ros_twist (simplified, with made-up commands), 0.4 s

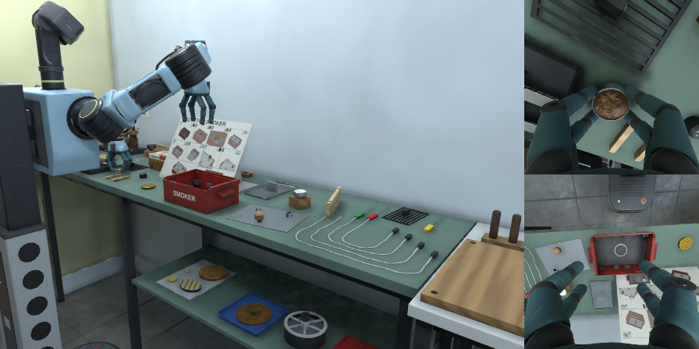R 432 -195 316, 0 0 -100, 0 100 0, 74, tips 19 -45 131, 19 45 131, -19 45 131, -19 -45 131. L 488 448 22, 0 0 -100, 50 -87 0, 35, tips 19 25 130, 19 -27 131, -19 -25 131, -19 24 131. Base. Camera -471 -1291 502, 72 64 -26, 67 -75 1

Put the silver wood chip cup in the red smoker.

right_twist: {linear: {x: 0.000, y: 0.000, z: 0.000}, angular: {x: 0.00, y: 0.00, z: 0.00}}
right_gripper: {position: 0.074}
right_thumb: {thumb_x: 0.000, thumb_y: 0.000, thumb_z: 0.000}
right_index: {index_x: 0.000, index_y: 0.000, index_z: 0.000}
right_middle: {middle_x: 0.000, middle_y: 0.000, middle_z: 0.000}
right_ring: {ring_x: 0.000, ring_y: 0.000, ring_z: 0.000}
left_twist: {linear: {x: -0.001, y: 0.000, z: 0.162}, angular: {x: 0.00, y: 0.00, z: 0.00}}
left_gripper: {position: 0.020}
left_thumb: {thumb_x: -0.001, thumb_y: -0.008, thumb_z: -0.002}
left_index: {index_x: 0.000, index_y: 0.007, index_z: -0.003}
left_middle: {middle_x: 0.000, middle_y: 0.006, middle_z: -0.003}
left_ring: {ring_x: 0.000, ring_y: -0.007, ring_z: -0.004}
cmd_vel: {linear: {x: 0.000, y: 0.000}, angular: {z: 0.000}}
